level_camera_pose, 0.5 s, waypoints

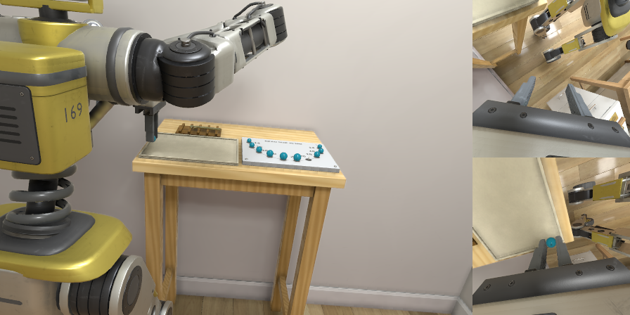R -202 304 853, 0 100 1, -9 1 -100, 19. L -410 253 952, 5 88 -47, -68 -32 -66, 60. Base. Camera 358, 3 38 93, 100 -9 0
R450576463500600501491501400019 L397563488505588453432468434060 B500500500

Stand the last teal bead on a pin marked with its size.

R495574466500600500491500400015 L398563488
